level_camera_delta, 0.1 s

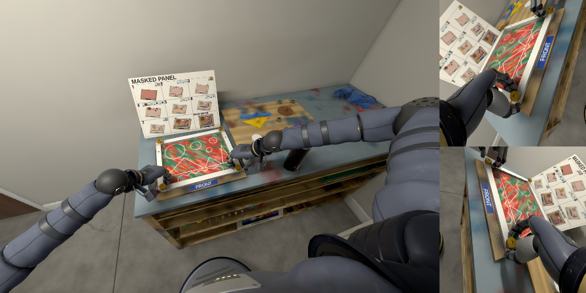R 80 577 384, 0 100 0, -91 0 41, 34, tips 15 22 124, 24 71 125, 6 71 125, -10 40 66, -21 39 59. L -227 578 295, 0 100 0, -42 0 -91, 34, tips 15 -23 124, 24 -72 125, 6 -71 125, -10 -40 66, -22 -40 59. Base. Head -17 49. Camera 1497, 0 75 66, 100 0 0

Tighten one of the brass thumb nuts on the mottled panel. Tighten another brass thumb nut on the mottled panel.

R500499502500481500501t500500500i500500500m500500500r500500500l500500500 L500500499500480500500t500500500i500500500m500500500r500500500l501501501 B500500500 E499500
